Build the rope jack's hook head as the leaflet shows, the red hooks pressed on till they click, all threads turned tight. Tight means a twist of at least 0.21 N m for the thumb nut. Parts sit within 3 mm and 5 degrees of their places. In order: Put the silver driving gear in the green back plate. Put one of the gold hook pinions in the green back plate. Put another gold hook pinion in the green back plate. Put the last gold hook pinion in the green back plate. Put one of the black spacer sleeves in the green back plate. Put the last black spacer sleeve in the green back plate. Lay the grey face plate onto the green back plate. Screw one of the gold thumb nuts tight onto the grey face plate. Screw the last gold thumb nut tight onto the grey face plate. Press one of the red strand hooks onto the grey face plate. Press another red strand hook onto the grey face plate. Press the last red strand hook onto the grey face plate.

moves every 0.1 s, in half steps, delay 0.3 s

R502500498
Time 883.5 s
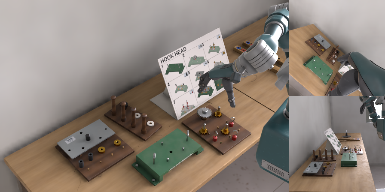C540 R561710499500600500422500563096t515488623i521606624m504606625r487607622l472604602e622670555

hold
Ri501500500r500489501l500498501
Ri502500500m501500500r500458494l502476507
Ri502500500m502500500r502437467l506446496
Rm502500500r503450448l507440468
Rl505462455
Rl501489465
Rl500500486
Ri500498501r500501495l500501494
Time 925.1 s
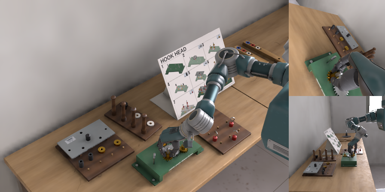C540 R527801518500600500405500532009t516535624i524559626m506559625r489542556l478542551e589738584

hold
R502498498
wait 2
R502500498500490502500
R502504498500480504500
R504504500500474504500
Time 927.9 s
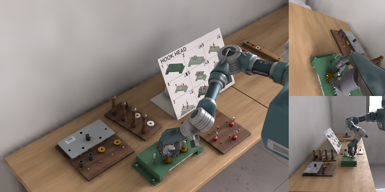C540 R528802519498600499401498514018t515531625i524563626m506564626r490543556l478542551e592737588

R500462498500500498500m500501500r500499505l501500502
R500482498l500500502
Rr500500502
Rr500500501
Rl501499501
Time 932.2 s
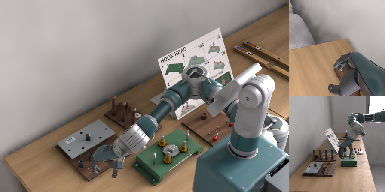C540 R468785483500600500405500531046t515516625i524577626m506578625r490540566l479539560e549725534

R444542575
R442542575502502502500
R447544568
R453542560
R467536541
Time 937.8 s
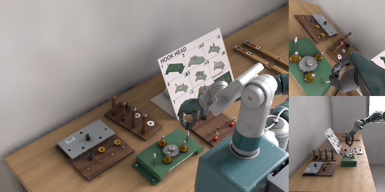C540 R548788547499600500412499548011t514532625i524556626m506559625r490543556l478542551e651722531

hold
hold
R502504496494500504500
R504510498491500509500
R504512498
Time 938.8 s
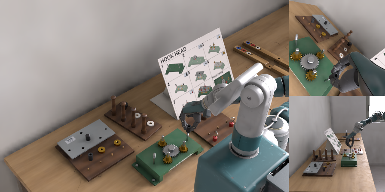C540 R550792547496600496412498548011t514532625i524556626m506559625r490543556l478542551e653723529

R500542496
R500540496
R500534496
R502528496
R500516496
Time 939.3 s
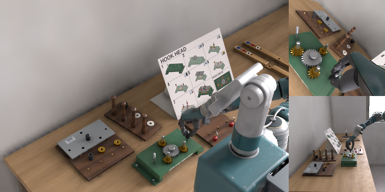C540 R550801547496600496413498548011t515532625i524556626m506559625r490543556l478542551e650724531

hold
hold
Rt503512496i498493497m500495498
R500500498498502500500t501504499i499498499m500498499
Rt500499500i500501500m500501500
R500498496500502500500t500499500i500501500m500501500
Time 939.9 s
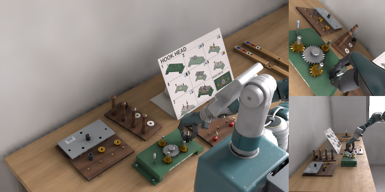C540 R549806547496600496413498548011t515532625i524556626m506559625r490543556l478542551e649726532

R502488496t500499500i500502500m500502500
R500472498500498500500t500498500i500502500m500502500
R498446498t500495500i500507500m500505500r500499501l500499501
R492430497t501491500i499513499m500511500r500499502l501498503
R461434489502496500500t501488499i499515499m500515500r500498506l501498505e479484518
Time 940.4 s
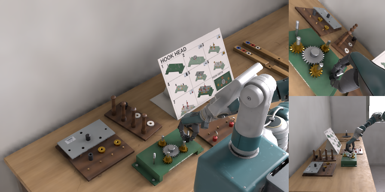C540 R550806547496600495413499550015t514530625i524559626m506561625r490543556l478542551e649726532

R422452482502492498500i500512499m500511500r500499504e439490543
R396476480502490498500m500505500r500499507e410494559
R392498476500490498500r500499505l500500502
R392506474502490500500r500499503
R392510474502490500500r500500502l500500502
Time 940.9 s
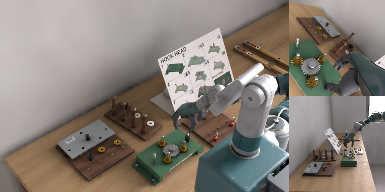C540 R542791545496600496411498546043t515518624i524575625m507576625r490541561l479539556e645722535

R392510474502490500500r500500501
R392510476502490500500l501500502
R392512476504488500500
R392512476504488500500e388506507
R392510474502488500500e388502499
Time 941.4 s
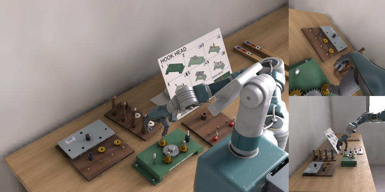C540 R513793540498600496407500538046t515516624i524577625m507577625r490540566l478539558e616724547

R392510476502490500500
R392512476504490500500
R392512476504490500500
R394514476502490502500
R396518476502490502500
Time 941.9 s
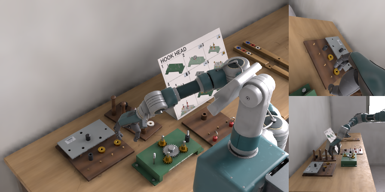C540 R485796535500600497404500528046t515516624i524577625m507577625r490540566l479539559e586726549

R404530479502490502500
R418540482502492502500
R449540488502494502500
R477532494
R496520498502500500500
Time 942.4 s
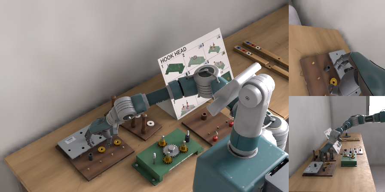C540 R457801529500600499402501519046t515516624i524577625m507577625r490540566l479539559e560730540

R500512498
hold
hold
hold
R500506498t500502500i500498500m500497500
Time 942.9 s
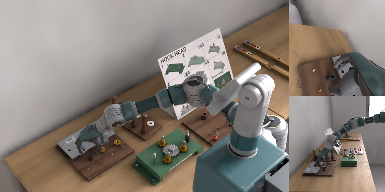C540 R450809528501600500401501516046t515516624i524577625m507577625r490540566l479539559e552735535

R500514500t500505500i500496500m500495500
R502520498i500496500m500495500
R502520498t500504500i500496500m500495500
R502518498t500503500i500496500m500495500
R500514498t500503500i500496500m500495500
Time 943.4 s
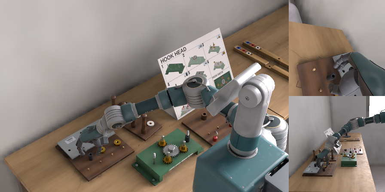C540 R450811528500600500401500516040t515519624i524575625m506574625r490540566l479539559e552736535

Rt500503500i500496500m500495500
Rt500503500i500496500m500495500
R500498496500500502500t500503500i500496500m500495500
Rt500504500i500496500m500495500
Rt500504500i500496500m500495500
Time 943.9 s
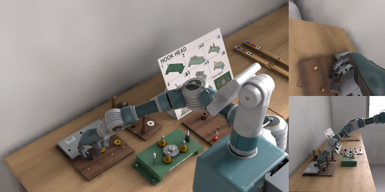C540 R450815528501600500401501516030t515523624i524569625m506567625r490540566l479539559e552739534

Rt500504500i500496500m500494500
Rt500504500i500496500m500494499
Rt499504500i500496500m500494499
Rt499499500i500496500m500500499
Ri500495500m500501500
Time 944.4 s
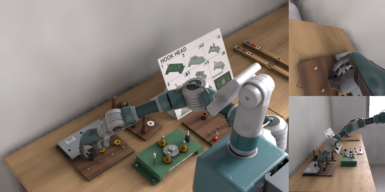C540 R450814528500600500401500516017t516528624i524562625m507558626r490540566l479539559e552739534

R502498498t500505499i499499499m500498499
R502486498t501512498i499498499m499495499r500500498l500500498
R506470498i499499499r500500497
R523452492i499496499m500495498l501500497
R549444488500502500500t501509497i499495498r500500497
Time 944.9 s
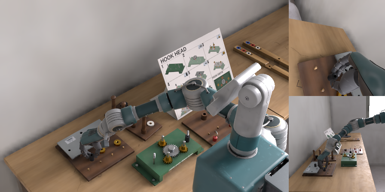C540 R450814528500600500401500516013t515529624i524559625m507556625r490540566l479539559e552739534

R577444484t501509497i499494498m500494497r500500497l501501498
R595450481500504498500t501511497r500500497l500500498
R605458478500504498500t501513496i499494498m499493497r500500497l500500498
R606462476500504498500t501514496l500500498
R606464476500504498500r500501497l500501498
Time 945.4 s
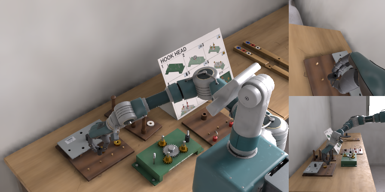C540 R462802526499600500402499517011t515531624i524559625m507555625r490540562l479540555e561731541

R607464478500504498500l500501498
R607466478500504498500r500501498
R607466478498504498500
R603472478498504498500r500501499l500501499
R595484479e584486497
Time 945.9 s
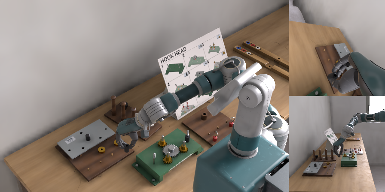C540 R490792521499600501402499521011t515531624i524559625m506555625r490541558l478540552e585725549

R567500483500502498500
R537510489t501513496r499501499
R515514493t501511497m500494497
R508508497t501509498i499496499m500495498
hold
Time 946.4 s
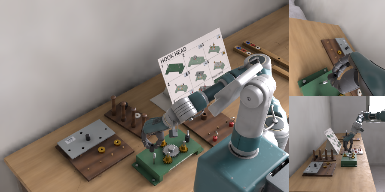C540 R511787517499600500403499524011t515531624i524559625m506555625r490542557l478541551e607722549

hold
R500500496m499495497r500501500
hold
hold
hold
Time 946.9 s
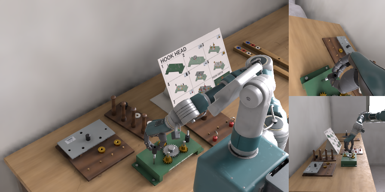C540 R514789516500600500403500524011t515531624i524560625m507555625r490542556l478542551e609723549

R502504498502500502500
R502508498
R502512498
R500514498
R500520496
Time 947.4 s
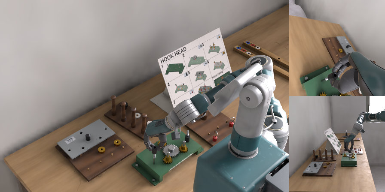C540 R514790516499600501403499524011t515531624i524560625m506554625r490543556l478542551e609723549

R500524496
R502532496
R502540498t499509497m500496498
R500542498
R500540496
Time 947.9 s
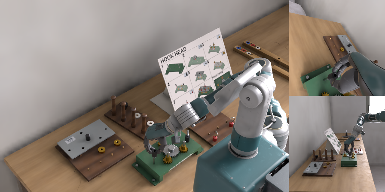C540 R514795516499600501403499524011t515531624i524560625m506554625r490543556l478542551e609726549

R500534496
R500528496
R500516498
hold
hold
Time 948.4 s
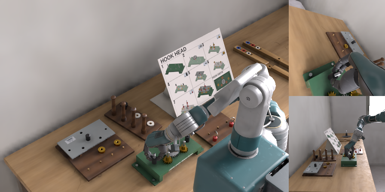C540 R514805516499600501403499524011t515531624i524560625m506555625r490543556l478542551e608732548

Rt500507499m500496499
Rt500502500i500499500m500499500
R500500498502502500500t500499500i500501500m500501500
R500498498i500502500
R500488496500500500500t500498500i500502500m500502500
R500470498t500498500i500503500m500503500
R494446500500504500500t500495500i500506500m500508500r500499501l500499501
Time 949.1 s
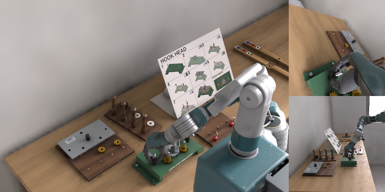C540 R514806516499600501403499525014t515530624i524561626m506556625r490543556l478542551e608734548

R484430505500510500500t500490500i500511500m500515500r500500503l500500503e488456505
R461426515500516500500t500485500i500515500m500518500r500498505l500499503e468456506
R436432529500518500500i500512500m500515500r500499503l501498506
R415458541500520498500t501494500i500507500r500497504
R405484546500522498500r500498504l500500503
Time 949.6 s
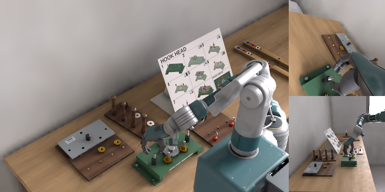C540 R513796517499600501404499528027t514524624i524568626m506565625r490542557l478541552e607728549

R403506546500522500500l500500502
R403514548502524502500r500500502
R403518548502524502500
R401516548502524500500r500501501l501500501
R401518548500522500500r500501501
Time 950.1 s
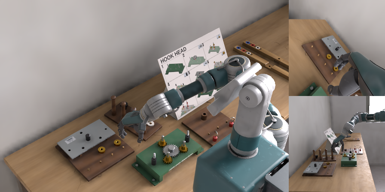C540 R489788529500600500412500547052t515513624i524580626m506580625r490539564l478539559e589724549

R403518548500522502500
R403522548502522502500
R405526546502522502500
R415538541502520500500
R429546536502516500500
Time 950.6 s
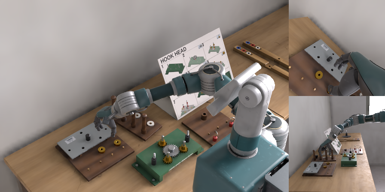C540 R463793542500600499423501564052t515513624i524580626m506580625r490540566l479539560e566728543

R454544522502512502500
R479534512
R496522504
R500510500502502502500
R500504498
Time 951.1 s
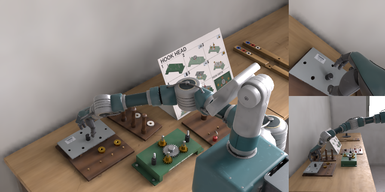C540 R445803551501600499434501575052t515513624i524580626m506580625r490540566l479539560e544735529

hold
hold
hold
R502506496t500505500i500495500m500495500
R504514494
R504522494t500505500i500495500m500495500
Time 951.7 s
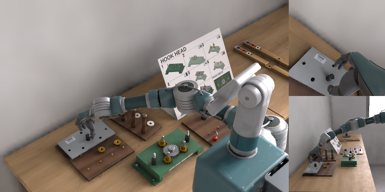C540 R445805552500600500434500575052t515513624i524580626m506580625r490540566l479539560e543737528

R502522496t500504500i500494500m500495500
R500522498t500504500i500494500m500495500
R500520498t499504500i500494500m500495500
R502516498t499504500i500494500m500495500
R502512498t500504500i500494500m500495500
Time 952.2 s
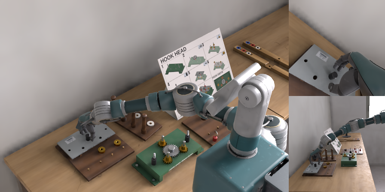C540 R445810551500600500434500575038t516519624i524572626m506573625r490540566l479539560e543739527

Rt500505500i500494500m500495500
Rt500505500i500494500m500495500
Rt500505500i500494500m500495500
Rt500505500i500499500m500495500
Rt500505500m500495500
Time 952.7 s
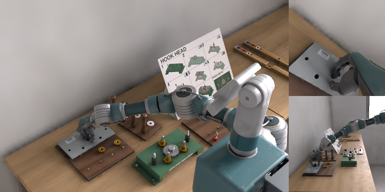C540 R445813552500600500434500575023t515525625i524563626m506565625r490540566l479539560e542741526

Rt500505500i499500499m500499500
Rt500506499
Ri499494499m500496498l500500499
Rt501510497i499491498m500492497r500500497l500500497
Rt501511497l501500497
R502498496t501511496r500500497
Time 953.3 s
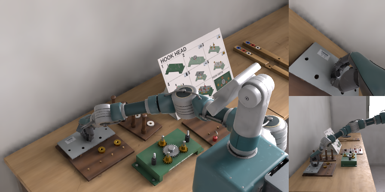C540 R445813552500600500434500575014t515532625i524562626m506561626r490540566l479539560e542741526

R502486496r500500497l501501497
R504470494
R513446487502500500500t501512496r500500497l500500498
R530430476t501514496m499492497r500501497l500500498
R553432460t502515495i498492497m499491496l500500498
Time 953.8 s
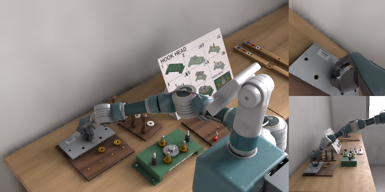C540 R445812551500600500434500575012t515532624i524560626m506560626r490540561l479540555e542741526

R574444444500500502500t502516495i498491497r500501498l500501498
R585460435r500501498l500501498
R587468433502500500500
R589474435502500500500
R594474440502500500500r499501499l500501499
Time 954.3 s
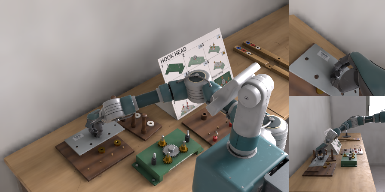C540 R457798542499600501434498575012t515533624i524560626m506559626r490541558l479541552e553731536

R598476450
R603474462502500500500
R606474474
R609474485502500502500
R610476497
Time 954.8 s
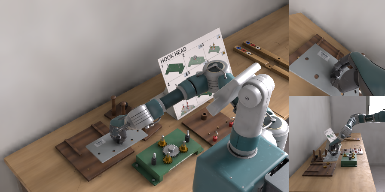C540 R482791528498600503434496575012t515533624i524560626m506559626r490542556l478542551e570727545

R609476507
R607478514502500500500t500515495r500501500
R608484516
R602496516
R589510515500500500500
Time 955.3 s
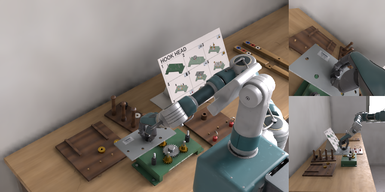C540 R510785527496600504434494575012t515533624i524560626m506559626r490542556l478542551e594723549

R559522509
R528524502502500500500
R508518497
R500508498
hold
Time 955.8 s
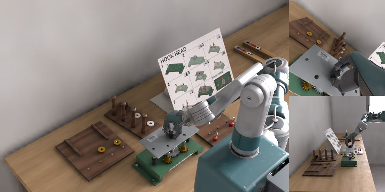C540 R532788531495600505434493575011t515533624i524560626m506559626r490543556l478542551e623723546

hold
hold
R502500498500498504500
R504504498501498508500
R504504498503498508500
R502502496502496506500
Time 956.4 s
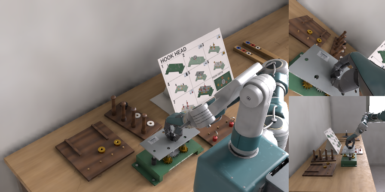C540 R532790531496600506434493575011t515533624i524560626m506559626r490543556l478542551e623725545

hold
R500498498500500502500
hold
hold
hold
